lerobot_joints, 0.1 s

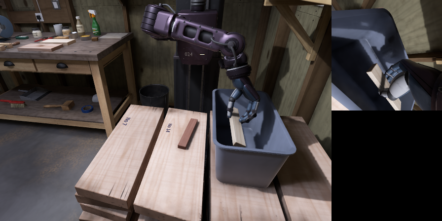R joints 105 -4 -107 72 97 -56 -24, 532 150 933, 38 -34 -86, 0 93 -36, 23, tips 12 21 104, 18 56 105, 4 57 105, -10 48 101, -23 52 92. Torso joints 586. Camera 1044 52 1262, -83 -18 -53, -19 98 -3
{"j1.pos": 105.4, "j2.pos": -3.7, "j3.pos": -107.2, "j4.pos": 72.2, "j5.pos": 96.7, "j6.pos": -56.4, "j7.pos": -24.1, "grip.pos": 28, "thumb_x.pos": 11.9, "thumb_y.pos": 21.1, "thumb_z.pos": 104.4, "index_x.pos": 18.1, "index_y.pos": 56.1, "index_z.pos": 105.1, "middle_x.pos": 4.1, "middle_y.pos": 57.1, "middle_z.pos": 105.2, "ring_x.pos": -10.3, "ring_y.pos": 47.8, "ring_z.pos": 101.2, "little_x.pos": -23.1, "little_y.pos": 51.8, "little_z.pos": 92.1, "t1.pos": 586.1}

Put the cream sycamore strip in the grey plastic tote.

{"j1.pos": 97.7, "j2.pos": -7.6, "j3.pos": -106.6, "j4.pos": 70.1, "j5.pos": 83.7, "j6.pos": -61.3, "j7.pos": -18.6, "grip.pos": 9, "thumb_x.pos": 16.0, "thumb_y.pos": 47.6, "thumb_z.pos": 94.4, "index_x.pos": 17.1, "index_y.pos": 40.6, "index_z.pos": 100.6, "middle_x.pos": 3.5, "middle_y.pos": 47.6, "middle_z.pos": 102.2, "ring_x.pos": -10.4, "ring_y.pos": 47.2, "ring_z.pos": 100.5, "little_x.pos": -23.1, "little_y.pos": 51.8, "little_z.pos": 92.1, "t1.pos": 586.1}
